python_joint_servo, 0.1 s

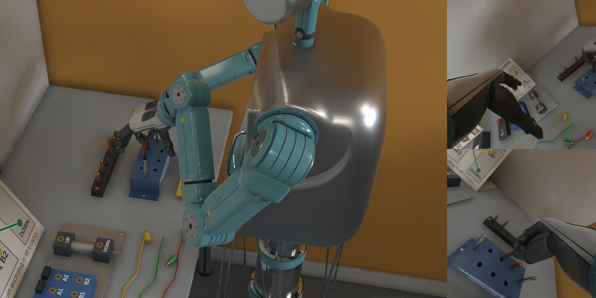R joints 6 42 -37 96 7 -44 49, 422 -288 135, 7 0 -100, 100 -1 7, 1, tips 15 40 124, 24 55 125, 6 56 125. L joints 24 -4 -56 119 -14 -114 49, 346 -23 351, 0 0 -100, -100 0 0, 96, tips 15 12 123, 21 -106 124, 4 -106 125. Torso joints 543. Base. Camera 13 1217 1565, 9 -72 -69, -99 -16 4
right.servo_j([0.106, 0.731, -0.640, 1.682, 0.120, -0.766, 0.849])
right.gripper.move(0.001)
right.move_thumb(0.015, 0.040, 0.124)
right.move_index(0.024, 0.055, 0.125)
right.move_middle(0.006, 0.056, 0.125)
left.servo_j([0.426, -0.062, -0.980, 2.080, -0.249, -1.987, 0.861])
left.gripper.move(0.096)
left.move_thumb(0.015, 0.012, 0.123)
left.move_index(0.021, -0.106, 0.124)
left.move_middle(0.004, -0.106, 0.125)
torso.move(0.543)
base.move(0.000, 0.000, 0.000)

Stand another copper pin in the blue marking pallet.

right.servo_j([0.114, 0.730, -0.646, 1.677, 0.128, -0.775, 0.842])
right.gripper.move(0.000)
right.move_thumb(0.016, 0.046, 0.122)
right.move_index(0.023, 0.051, 0.124)
right.move_middle(0.006, 0.053, 0.124)
